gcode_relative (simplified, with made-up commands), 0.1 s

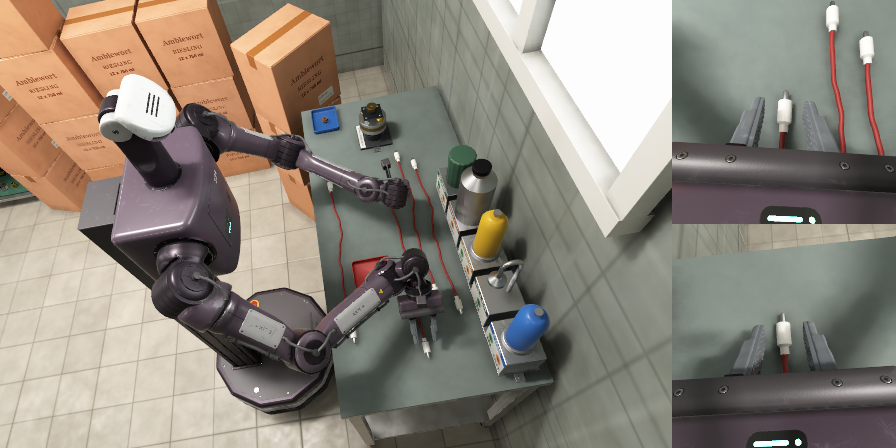R 565 -285 55, 0 -68 -73, -100 0 0, 38. L 566 220 56, 0 68 -73, 100 0 0, 39. Base. Camera 429 -625 1198, -4 54 -84, 98 -13 -13

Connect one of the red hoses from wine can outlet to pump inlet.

T1 G91 G1 X0.1 Y-0.6 Z-3.6
T2 G91 G1 X0.1 Y0.4 Z-3.5
